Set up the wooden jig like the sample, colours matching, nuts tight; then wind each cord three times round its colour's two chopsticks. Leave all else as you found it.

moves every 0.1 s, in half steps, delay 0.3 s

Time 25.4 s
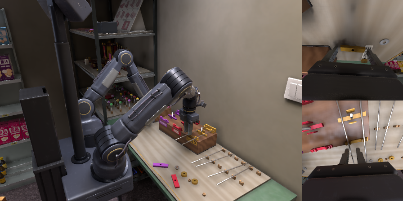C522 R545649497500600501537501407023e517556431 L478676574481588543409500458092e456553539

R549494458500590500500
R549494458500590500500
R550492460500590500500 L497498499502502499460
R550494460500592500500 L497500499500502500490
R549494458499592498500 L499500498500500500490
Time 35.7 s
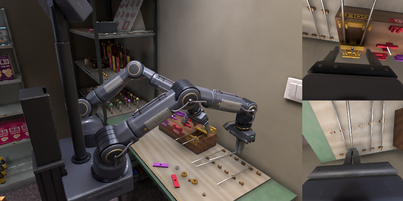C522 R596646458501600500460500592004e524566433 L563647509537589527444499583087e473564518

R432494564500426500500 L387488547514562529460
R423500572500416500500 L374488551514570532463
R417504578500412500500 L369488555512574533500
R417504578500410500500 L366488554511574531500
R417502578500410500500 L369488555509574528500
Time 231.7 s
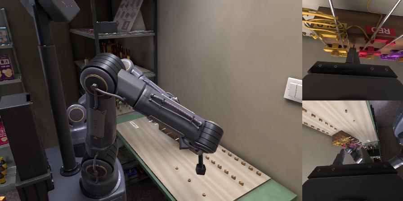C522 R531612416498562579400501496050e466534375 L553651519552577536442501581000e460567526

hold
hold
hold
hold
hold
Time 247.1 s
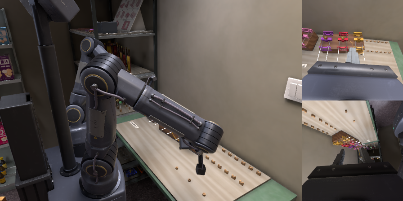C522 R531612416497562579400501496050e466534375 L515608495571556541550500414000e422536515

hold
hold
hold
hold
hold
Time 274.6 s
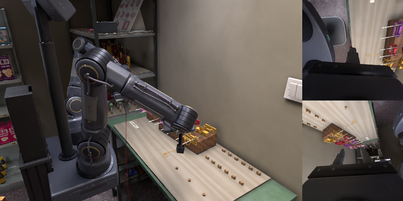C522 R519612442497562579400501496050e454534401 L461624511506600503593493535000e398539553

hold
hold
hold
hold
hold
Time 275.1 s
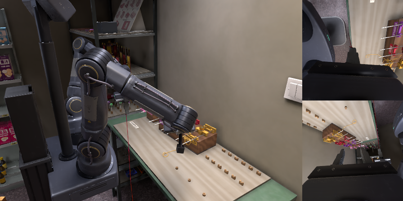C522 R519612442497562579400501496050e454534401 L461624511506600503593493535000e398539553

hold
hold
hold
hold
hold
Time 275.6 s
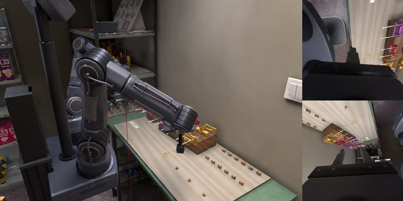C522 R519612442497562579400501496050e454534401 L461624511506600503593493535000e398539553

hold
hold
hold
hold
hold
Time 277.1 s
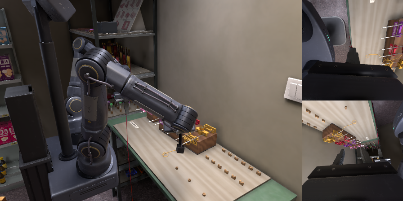C522 R519612442497562579400501496050e454534401 L461624511506600503593493535000e398539553

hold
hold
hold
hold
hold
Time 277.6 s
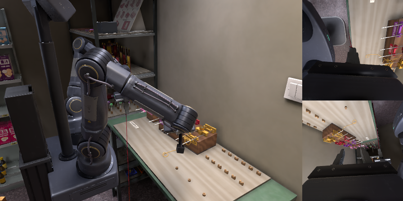C522 R519612442497562579400501496050e454534401 L461624511506600503593493535000e398539553

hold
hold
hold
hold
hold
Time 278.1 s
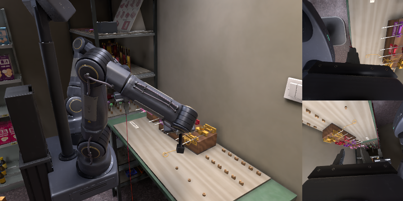C522 R519612442497562579400501496050e454534401 L461624511506600503593493535000e398539553

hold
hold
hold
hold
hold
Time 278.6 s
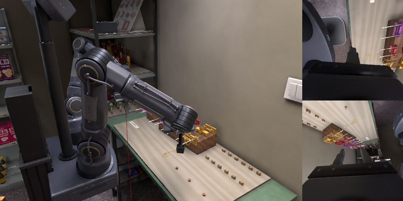C522 R519612442497562579400501496050e454534401 L461624511506600503593493535000e398539553

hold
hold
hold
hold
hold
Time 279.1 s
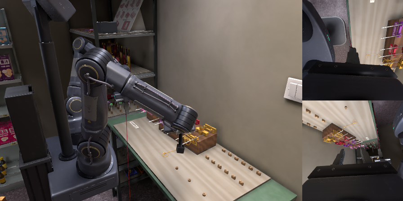C522 R519612442497562579400501496050e454534401 L461624511506600503593493535000e398539553

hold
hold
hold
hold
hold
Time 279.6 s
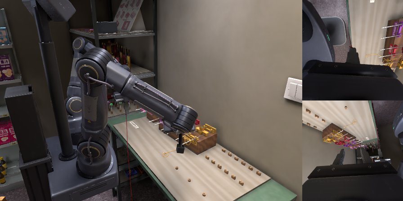C522 R519612442497562579400501496050e454534401 L461624511506600503593493535000e398539553

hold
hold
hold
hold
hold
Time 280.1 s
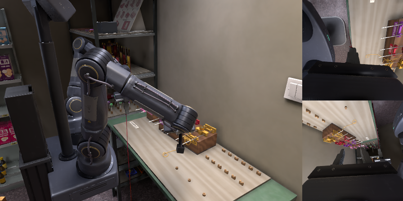C522 R519612442497562579400501496050e454534401 L461624511506600503593493535000e398539553

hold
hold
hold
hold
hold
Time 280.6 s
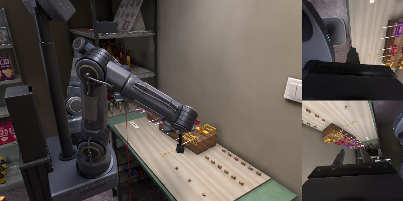C522 R519612442497562579400501496050e454534401 L461624511506600503593493535000e398539553

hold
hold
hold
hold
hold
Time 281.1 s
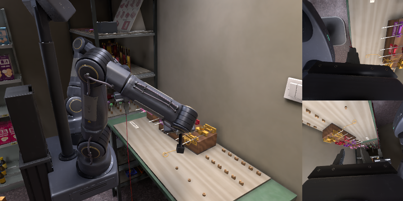C522 R519612442497562579400501496050e454534401 L461624511506600503593493535000e398539553

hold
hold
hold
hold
L503486501502504496500
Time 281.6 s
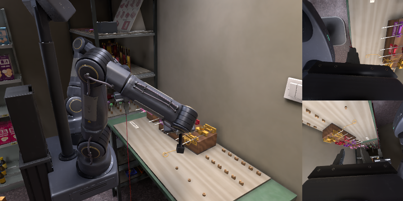C522 R519612442497562579400501496050e454534401 L461624511506600503593493535000e398539553

L509468503505510492500
L520438506510518486500
L532412508516526480500
L543386510521534474500
L548368512526538471500
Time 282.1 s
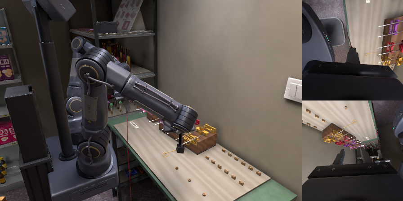C522 R519612442497562579400501496050e454534401 L464616512513599507595485526000e395538551

L549358513531540470500
L549358513535538473500
L552356514537538473500
L552356514539536475500
L551356512541534475500e532502501
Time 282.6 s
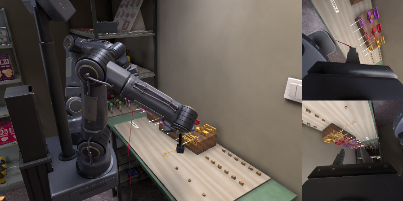C522 R519612442497562579400501496050e454534401 L476585515539590521592462491000e388535546

L551356512544532476500e540502500
L552354514547532477500e547502495
L552352514548530478500
L553356516548526478500
L558358519547522477500
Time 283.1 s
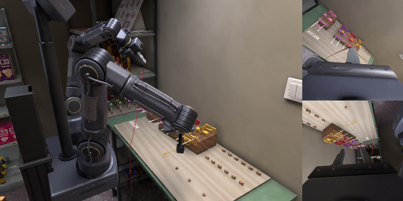C522 R519612442497562579400501496050e454534401 L489548518564569535574456449000e396535546

L567362530543518474500
L577376541536516474500
L585388554529512471500
L590404561522510471500e556516494
L584432560516508473500e553520501
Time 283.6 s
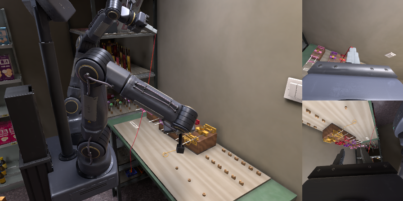C522 R519612442497562579400501496050e454534401 L508510526583538541553469421000e409536541

L573464553510506479500e540518507
L548514533e513514523
L525564517500500500500
L505610504497498509500
L492634495493496514500
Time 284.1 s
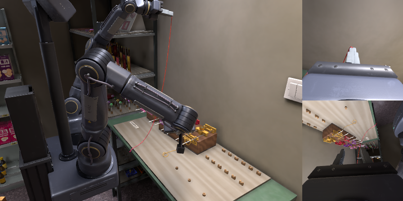C522 R519612442497562579400501496050e454534401 L525500538589520540545469416000e419540541

L487646492490496518500e466502532
L486648493489496519500e477504527
L486650490489494519500e485506521
L485652491491494520500e494506516
L485650491493494519500e504508514
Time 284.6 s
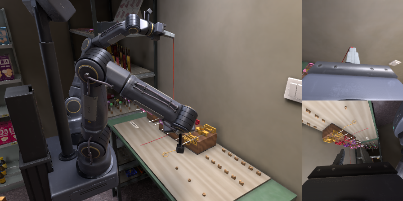C522 R519612442497562579400501496050e454534401 L524533537585533541551470419000e411540550

L485644491492494517500e512510514
L486644490493494514500e519514511
L487650492492494513500e529518512
L487648492494494509500e538522511
L487644492495494508500e547526510
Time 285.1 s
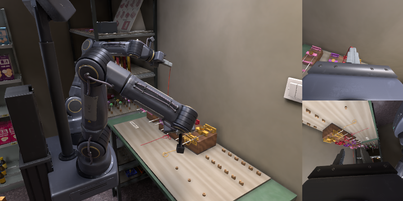C522 R519612442497562579400501496050e454534401 L521576534576549543560473425000e412542554

L487646492497494507500e558532508
L488642493496492505500e565538508
L488644493496492505500e573548505
L491644489496494505500e578556502
L497624481498494504500e579560494
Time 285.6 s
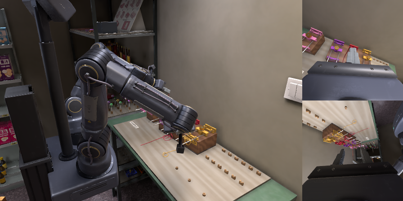C522 R519611442497562579400501496050e454534401 L519609533571554545565474429000e424550556

L505604463498496504500e581560481
L523568440e579552460
L539542417e579546441
L548526405e575544428
L546530403e567546423
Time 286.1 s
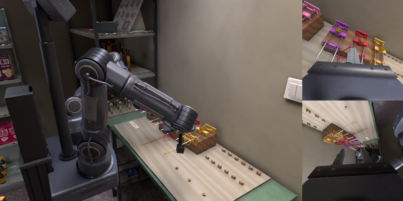C522 R519612442497562579400501496050e454534401 L520639525567558547569475433000e444564553

L530550421e558552431
L511574443e549556447
L493594464e543562463
L481600481e535562473
L467586505e520548494
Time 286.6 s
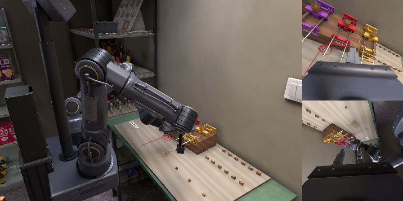C522 R519612441497562579400501496050e454534401 L530651504567558547570475433000e461576536

L458560530e505526518
L446532559e489504545
L438510581e474482562
L435498590e463474572
L436498589e461476568
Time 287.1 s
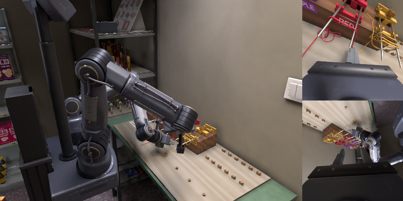C522 R519611442497562579400501496050e454534401 L521670507567557547569475432000e464586537

L452498565e469484551
L466498543e479490533
L483498521
hold
hold
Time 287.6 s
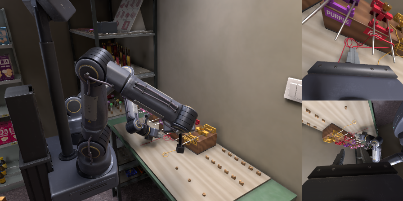C522 R519612442497562579400501496050e454534401 L508670526567558547569474432000e456581552

hold
hold
L498498501
hold
hold
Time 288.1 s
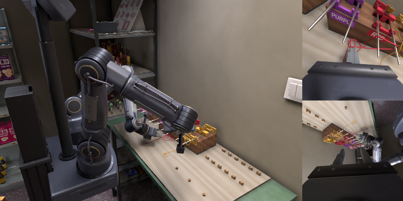C522 R519612442497562579400501496050e454534401 L508670527567558547569475433000e456580552

L502488503500498500500
L508472505502498499500
L515444509
L520416513
L527400511e450434511
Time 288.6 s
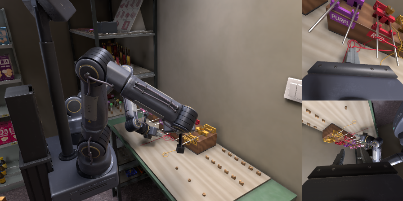C522 R519612442497562579400501496050e454534401 L509667527567557548570475433000e455579552

L530400502e454444506
L538424478
L547456443
L554482417
L555496405e557530430
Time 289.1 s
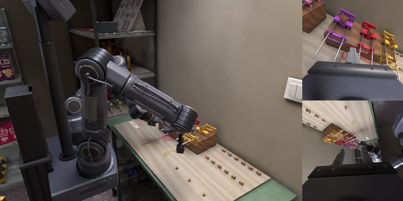C522 R519612442497562579400501496050e454534401 L516646528567557548570475433000e445565552

L548514409e558540431
L534536420e554548436
L514564445e545552449
L494590468e539560465
L479600490e532560479
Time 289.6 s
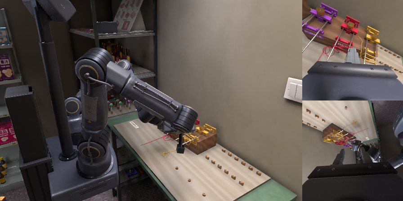C522 R519612441497562579400501496050e454534401 L529648506566557548570475433000e459572536

L471588507e522550493
L460562533e506526520
L447528561e487498546
L436508585e473478565
L433500591e466476572
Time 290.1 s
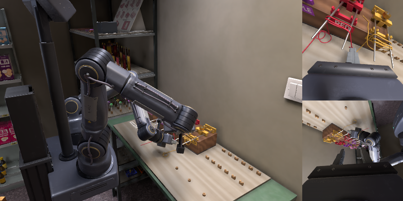C522 R519612441497562579400501496050e454534401 L525669504567557548570475433000e465585532

L442486583
L456470572
L480442549
L502412529e443432525
L521398510e446432512
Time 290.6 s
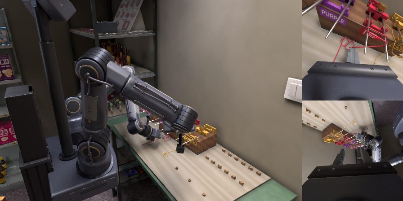C522 R519612442497562579400501496050e454534401 L510668525567557548570475433000e456577548

L528402496e455442501
L539428468
L548462438
L554486415
L556496404e557532430
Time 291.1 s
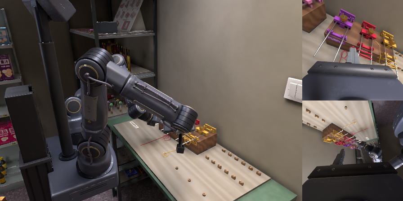C522 R519611442497562579400501496050e454534401 L515646526567557548570475433000e445562549

L548518412e556544435
L534542428
L518542455
L505518482
hold
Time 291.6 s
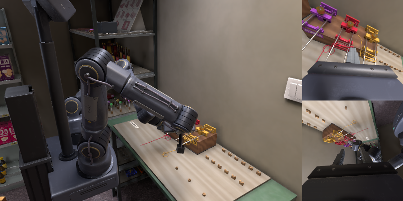C522 R519612441497562579400501496050e454534401 L528649505566557548570475433000e458571533

hold
hold
hold
hold
L497498502
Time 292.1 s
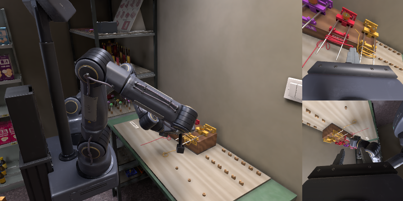C522 R519612442497562579400501496050e454534401 L529651502567557548570475433000e460573531

hold
hold
hold
hold
L491542494
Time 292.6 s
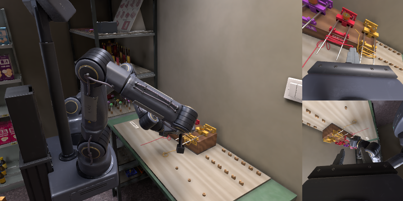C522 R519612442497562579400501496050e454534401 L529651502567557548570475433000e460573531

L485584491498500501500e529552486
L474598500e529558493
L468576521e517542508
L452544551e499512532
L439518575e481488555
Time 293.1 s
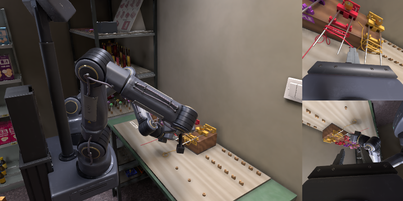C522 R519612441497562579400501496050e454534401 L527664502566558548570475433000e464580529

L432502590e469478570
L430502591
L430500594500500500500
L430500591
L432500590
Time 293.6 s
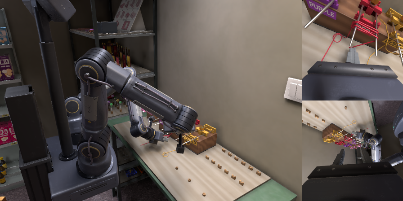C522 R519612442497562579400501496050e454534401 L512670519567558547570475433000e459579543

L436500582e454486561
L452500565
L472500537
L502498496
L526496464
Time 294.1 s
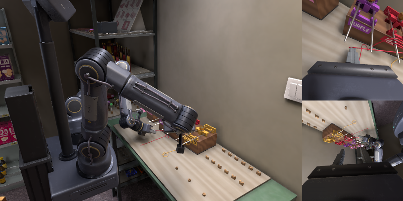C522 R519612442497562579400501496050e454534401 L497671540567558547570474433000e448574558

L547494433
L555490423
L552464440e517490460
L538436470e486464485
L529410498e457440504
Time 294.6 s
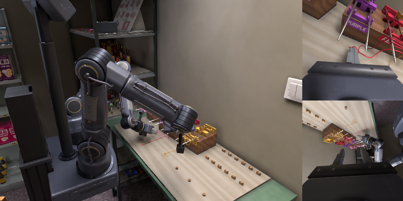C522 R519612442497562579400501496050e454534401 L505669529566558547570475433000e454574550

L528406513498500501500e444436513
L540428531494500509500
L557458544490500514500
L567486552487500516500
L571502554486500519500
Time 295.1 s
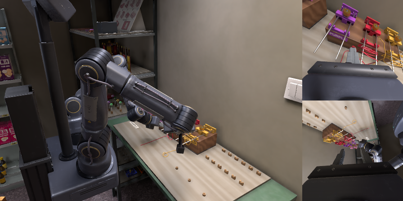C522 R519612441497562579400501496050e454534401 L515650531564562546571476434000e444562550

L572508556485500521500e507530526
L568508549486502519500e515538523
L552504540488502515500
L535502528492502510500
L516500513
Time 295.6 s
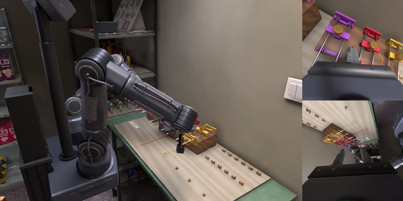C522 R519612442497562579400501496050e454534401 L534651544552576537575480437000e444566556

hold
hold
hold
hold
hold
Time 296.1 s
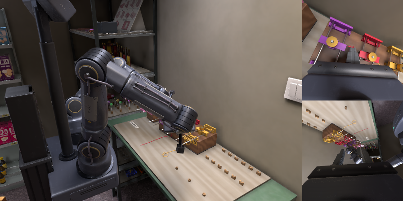C522 R519612442497562579400501496050e454534401 L537651547550579535575481437000e445569558

hold
hold
hold
hold
hold
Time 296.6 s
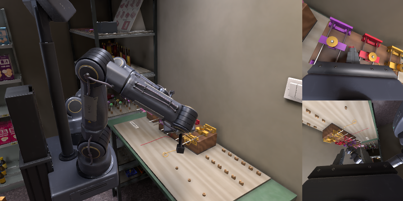C522 R519612442497562579400501496050e454534401 L537651547550579535575481437000e445569558

hold
hold
hold
hold
hold
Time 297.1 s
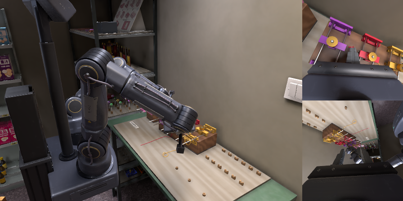C522 R519612442497562579400501496050e454534401 L537651547550579535575481437000e445569558

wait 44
L497498499500500500510
hold
hold
hold
hold
hold
L497492499
L494482499498500501500
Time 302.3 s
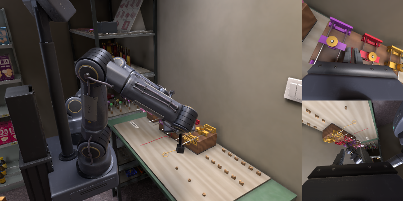C522 R519612442497562579400501496050e454534401 L537651547550579535575481437010e445569558

L492460495498500504500
L488436493494498506500
L483424489492494505510
L476424489486484504500
L469442485477470498500e478478503
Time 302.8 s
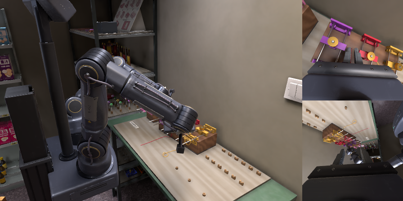C522 R519612442497562579400501496050e454534401 L536646546549580535575482437010e443566557

L460468483468452492500
L453490483461434487500
L449500481459426484500
L448500479459420484500
L447500477459416484500
